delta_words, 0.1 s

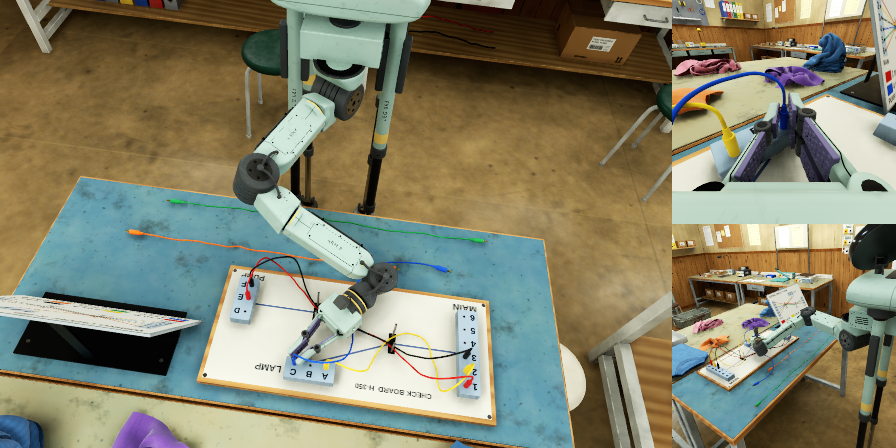R -24 989 359, -72 11 -69, -69 0 72, 10. Base. Camera 1860, 4 82 58, 100 -5 0

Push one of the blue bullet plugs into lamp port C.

R right 1 up 2 away 1 tipaway 0 open 10 B500500500
